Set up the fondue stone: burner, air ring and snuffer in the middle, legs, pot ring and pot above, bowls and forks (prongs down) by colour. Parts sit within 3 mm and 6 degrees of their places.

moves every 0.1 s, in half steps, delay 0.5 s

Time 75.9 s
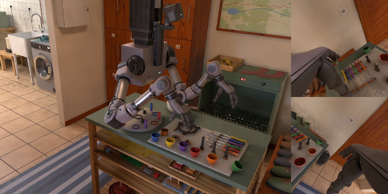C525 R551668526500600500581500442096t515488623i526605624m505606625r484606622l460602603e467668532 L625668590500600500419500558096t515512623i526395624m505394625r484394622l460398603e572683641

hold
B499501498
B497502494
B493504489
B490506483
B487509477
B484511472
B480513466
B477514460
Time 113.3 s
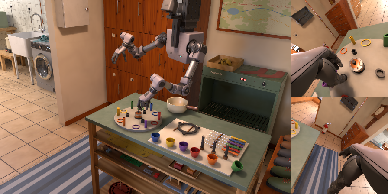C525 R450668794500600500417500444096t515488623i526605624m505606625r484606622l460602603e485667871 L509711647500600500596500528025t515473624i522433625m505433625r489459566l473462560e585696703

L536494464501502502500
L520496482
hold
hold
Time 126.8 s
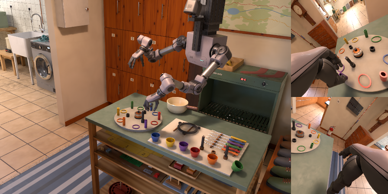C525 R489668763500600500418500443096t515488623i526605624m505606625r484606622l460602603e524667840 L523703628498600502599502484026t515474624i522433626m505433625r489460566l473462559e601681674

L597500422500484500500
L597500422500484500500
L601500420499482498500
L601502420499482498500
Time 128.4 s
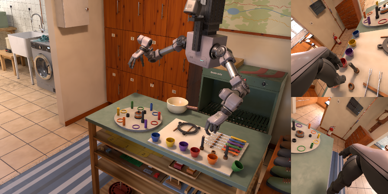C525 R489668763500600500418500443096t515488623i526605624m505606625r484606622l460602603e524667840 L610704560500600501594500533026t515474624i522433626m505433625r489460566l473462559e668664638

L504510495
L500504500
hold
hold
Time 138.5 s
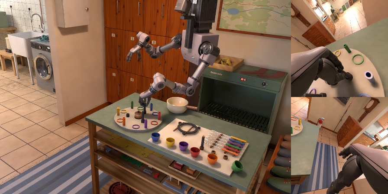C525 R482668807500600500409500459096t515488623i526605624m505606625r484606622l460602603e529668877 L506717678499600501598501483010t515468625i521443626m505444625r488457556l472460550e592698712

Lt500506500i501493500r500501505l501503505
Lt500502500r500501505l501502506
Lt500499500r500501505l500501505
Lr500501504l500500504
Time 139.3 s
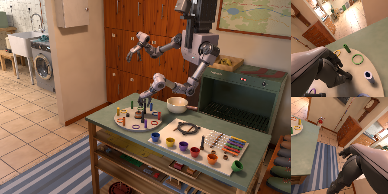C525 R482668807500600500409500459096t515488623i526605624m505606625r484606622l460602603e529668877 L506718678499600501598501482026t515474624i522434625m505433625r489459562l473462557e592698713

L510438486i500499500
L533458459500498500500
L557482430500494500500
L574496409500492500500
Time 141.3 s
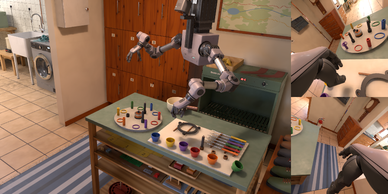C525 R482668807500600500409500459096t515488623i526605624m505606625r484606622l460602603e530667877 L565703606500600501600500505026t515474624i522433625m505433625r489460566l473462559e656656652

L570502414497492499500
L552514437499494498500
L530522461501496497500
L513520484
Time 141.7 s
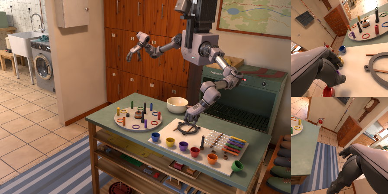C525 R482668807500600500409500459096t515488623i526605624m505606625r484606622l460602603e530667877 L582703584500600501599500512026t515474624i522433625m505433625r489460566l473462559e655650649

L504512495
hold
hold
hold
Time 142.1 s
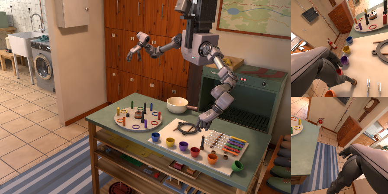C525 R482668807500600500409500459096t515488623i526605624m505606625r484606622l460602603e530668877 L594705570499600500599501516026t515474624i522433625m505433625r489460566l473462559e644652648

hold
L497516499
L496532501
L496546501
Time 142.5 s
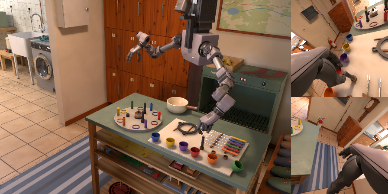C525 R482668807500600500409500459096t515488623i526605624m505606625r484606622l460602603e529668877 L595707569500600500599500517026t515474624i522433625m505433625r489460566l473462559e643653648

L500548500t500499500i500501500m500501500
L500540500t500495500i500504500m500504500
L500532500
L498520501t500496500i500504500m500504500
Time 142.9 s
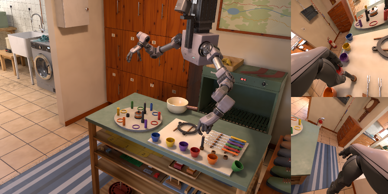C525 R482668807500600500409500459096t515488623i526605624m505606625r484606622l460602603e529668877 L594710570500600500599500517026t515474624i522433625m505433625r489460566l473462559e641654648

L500508500t500496500i500504500m500504500
Lt500496500i500504500m500504500
Lt500496500i500504500m500504500
Lt500496500i500505500m500504500
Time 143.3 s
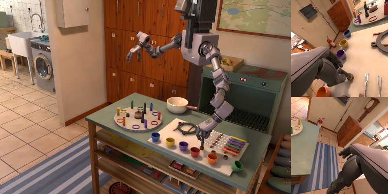C525 R482668807500600500409500459096t515488623i526605624m505606625r484606622l460602603e529668877 L594719570500600500599500517019t515470624i522436625m505436625r489460566l473462559e634656648

Lt500501500i500500499m500504500
Lt501495498i500502499m500501499
L500500500t501488496i500504498m500502498r500500497l500500498
L500496500t501487496m500503498
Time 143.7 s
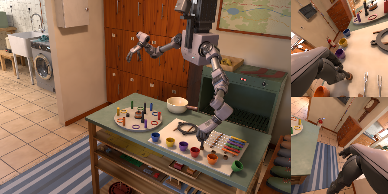C525 R482668807500600500409500459096t515488623i526605624m505606625r484606622l460602603e529668877 L594720569500600500599500517011t515466624i522440625m505440625r489460566l473462559e633656648

L500476500i500505499r500500497l500500497
L497456499t501490497i500506498m500505498r500500497
L476450506l500500498
L445454522t501489497i499507498r500500497l500500498
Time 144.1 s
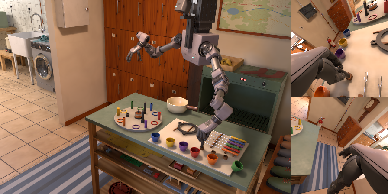C525 R482668807500600500409500459096t515488623i526605624m505606625r484606622l460602603e529668877 L594720570500600500599500517009t515465624i522441625m505442625r489460565l473462559e633656648

L416458536t501487496m500506497r500500497l500500498
L399464542t502486495i499508498l500499498
L388468544m500507497r500499497l500499498
L390468543l500499498
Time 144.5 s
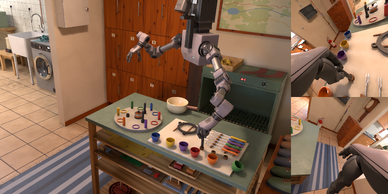C525 R482668807500600500409500459096t515488623i526605624m505606625r484606622l460602603e529668877 L592713570500600500599500517008t515465624i522441625m505442625r489460561l473462556e639656648

L389468546
L389470549i499508497r500499499l500499499
L390476555
L393480560
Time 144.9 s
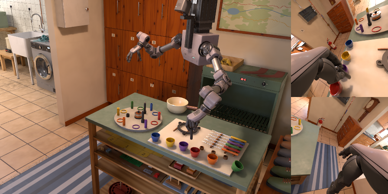C525 R482668807500600500409500459096t515488623i526605624m505606625r484606622l460602603e529668877 L571705579501600500599499517008t515464624i522441626m505442625r488459558l473461553e635661650

L400488566
L401494572
L403498575
L401500579
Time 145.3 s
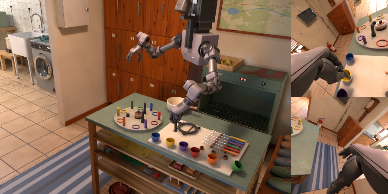C525 R482668807500600500409500459096t515488623i526605624m505606625r484606622l460602603e529668877 L547698589500600500599500517008t515464624i521441625m505442625r488458556l472460551e618667655

L405502578
L406502583
L411506587
L419510589
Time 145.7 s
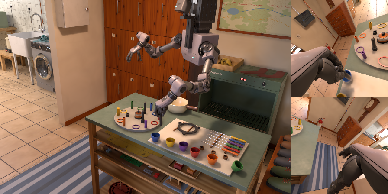C525 R482668807500600500409500459096t515488623i526605624m505606625r484606622l460602603e529668877 L525697605500600500599500517008t515464624i521441625m505442625r488458556l472460551e601672664

L424516595
L428518597
L427518600
L429518599
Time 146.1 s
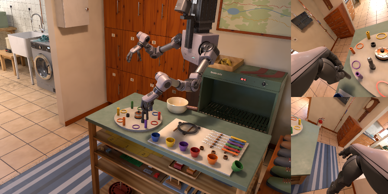C525 R482668807500600500409500459096t515488623i526605624m505606625r484606622l460602603e529668877 L505698623500600500599500517008t515464624i521441625m505442625r488458556l472460551e585674676

L433518594
L440520587
L456524564499502503500
L475530538
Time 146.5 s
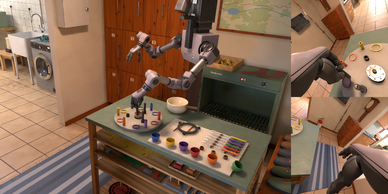C525 R482668807500600500409500459096t515488623i526605624m505606625r484606622l460602603e529668877 L488701644500600500599500517008t515464624i521441625m505442625r488458556l472460551e574676692

L489524517500500500500
L495510503
hold
hold
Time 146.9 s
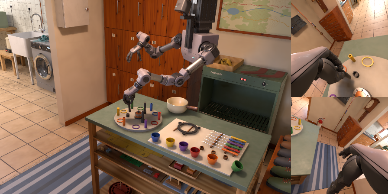C525 R482668807500600500409500459096t515488623i526605624m505606625r484606622l460602603e529668877 L475706662500600500599500516008t515464624i521441625m505442625r488458556l472460551e567674705

L500500500
hold
hold
L504502499502500503500
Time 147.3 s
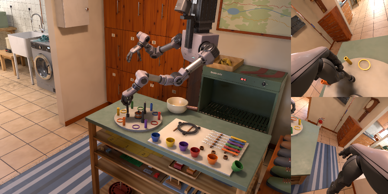C525 R482668807500600500409500459096t515488623i526605624m505606625r484606622l460602603e529668877 L474709664500600500599500516008t515464624i521441625m505442625r488458556l472460551e566674707

L506506498504500507500
L508510497506500506500
L503510498
L502508499
L500510500
L500510500
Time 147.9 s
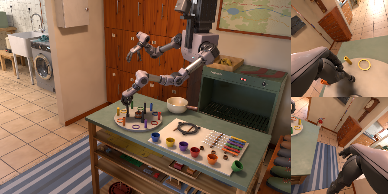C525 R482668807500600500409500459096t515488623i526605624m505606625r484606622l460602603e529668877 L474710664498600501599502516008t515464624i521441625m505442625r488458556l472460551e568676706

L500510500t501487496m500506497r500499500l500499499
L500508500
L500508500
L500510500
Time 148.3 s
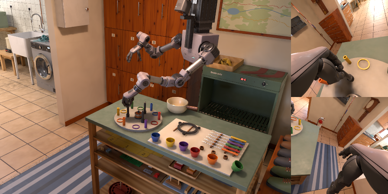C525 R482668807500600500409500459096t515488623i526605624m505606625r484606622l460602603e529668877 L475712664496600503599503516008t515464624i521441625m505442625r488458556l472460551e569677706

L500510500
L500510500
L500510500
L500508500
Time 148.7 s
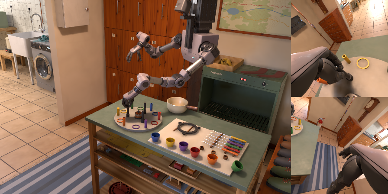C525 R482668807500600500409500459096t515488623i526605624m505606625r484606622l460602603e529668877 L475714664496600503599503516008t515465624i521441625m505442625r488457556l472459551e569677706

hold
hold
L500500500
L500502500
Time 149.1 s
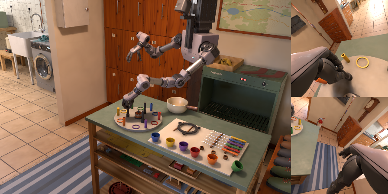C525 R482668807500600500409500459096t515488623i526605624m505606625r484606622l460602603e529668877 L475717664496600503599503516008t515465624i521441625m505442625r488457556l472459551e569678706

L500504500
L500500500
hold
hold
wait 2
